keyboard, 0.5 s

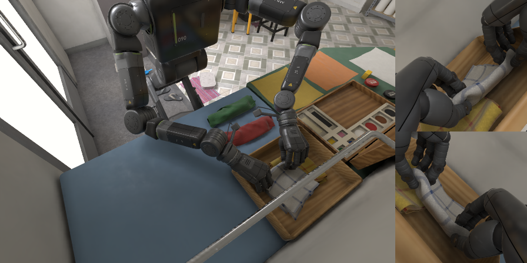R 207 631 229, 42 87 -26, 74 -49 -46, 2, tips 16 39 124, 21 56 125, 4 56 125, -13 50 122, -27 52 109. L 297 619 286, 4 87 -49, -7 49 87, 2, tips 16 -40 123, 21 -57 126, 4 -56 125, -13 -51 121, -28 -52 109. Base. Camera 663, -2 82 57, 100 2 0

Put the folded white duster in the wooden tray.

R> a2 f2 w2 x2 L> a2 f2 w2 q1 x1
